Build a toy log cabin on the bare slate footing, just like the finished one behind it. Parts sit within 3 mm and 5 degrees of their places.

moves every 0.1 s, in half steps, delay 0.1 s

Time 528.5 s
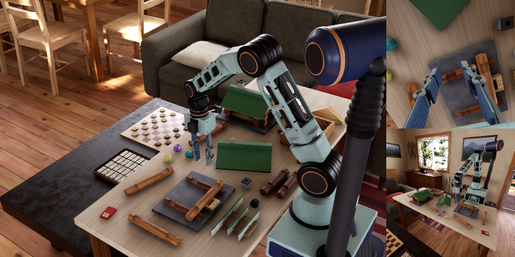C533 R502746585505600496577494437043e538627530

R512492608505506503500
R513492610505508503500
R512494608503508503500
R512498608502506501500
R512504608502506501500
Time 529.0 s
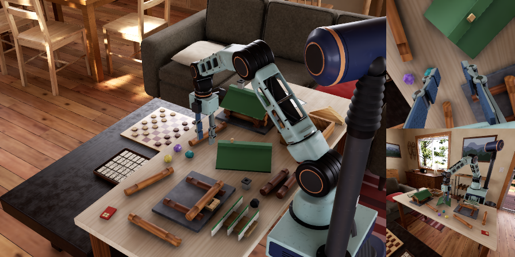C533 R506745618503600498573496431046e537639547

R511512604503506503500
R512520606503506503500
R511528604505504503500
R508532597505504503500
R507534568
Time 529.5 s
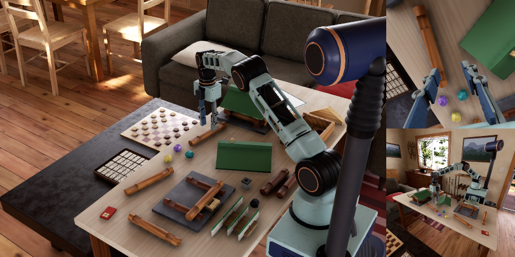C533 R509750646501600499569499428046e539663566

R503532538502502501500
R500518516
hold
hold
R498498500
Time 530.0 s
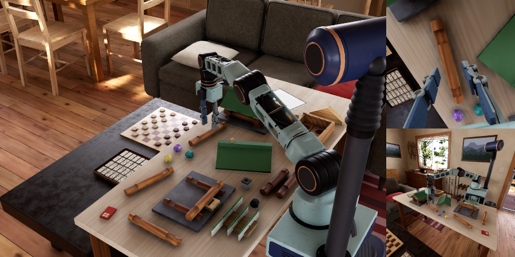C533 R509755651500600500569500427046e541671570

R498502500
R494516500
R489532499
R491540498
R496538499
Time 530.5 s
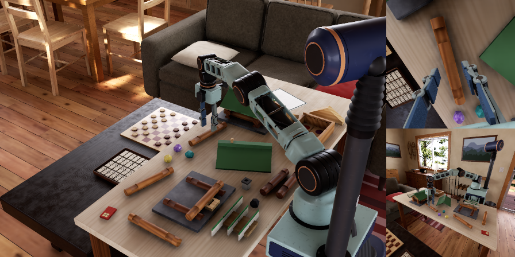C533 R508759651500600500569500427046e540674571

R500532500
R500526500
R500518500
hold
hold
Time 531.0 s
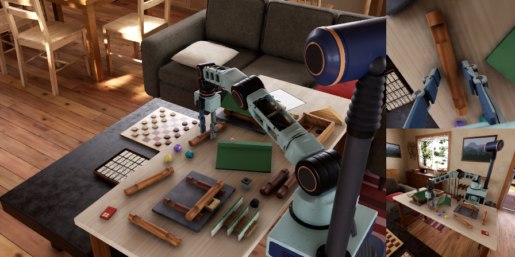C533 R508766651500600500569500427046e539677571

R500498500502500500471
hold
hold
hold
hold
